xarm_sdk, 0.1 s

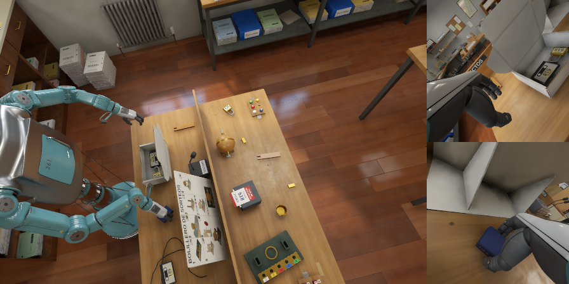R 493 -290 14, 0 0 -100, 66 -75 0, 56, tips 15 12 124, 21 83 125, 4 84 125. L 437 231 168, 0 0 -100, -97 23 0, 45, tips 15 -17 124, 21 -77 125, 4 -77 125. Base. Camera 815 -608 1311, 3 46 -89, 97 -24 -10
right.set_servo_cartesian([492.6, -290.1, 14.5, -180.0, 0.0, 41.3])
right.set_gripper_position(498)
right.move_thumb(15.2, 12.1, 124.0)
right.move_index(21.4, 83.1, 125.4)
right.move_middle(4.1, 83.7, 125.0)
left.set_servo_cartesian([437.3, 231.1, 167.6, 179.9, -0.1, -103.5])
left.set_gripper_position(398)
left.move_thumb(15.1, -16.9, 124.3)
left.move_index(20.9, -77.1, 125.3)
left.move_middle(4.3, -76.6, 125.2)
base.move(0.0, 0.0, 0.0)

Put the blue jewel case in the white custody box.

right.set_servo_cartesian([492.7, -290.2, 14.4, -179.9, 0.0, 41.3])
right.set_gripper_position(419)
right.move_thumb(15.2, 16.6, 124.0)
right.move_index(21.4, 77.7, 125.4)
right.move_middle(4.1, 78.2, 125.0)
left.set_gripper_position(394)
left.move_thumb(14.7, -17.0, 124.7)
left.move_index(20.9, -76.4, 125.9)
left.move_middle(4.3, -76.5, 125.2)
base.move(0.0, 0.1, 0.0)
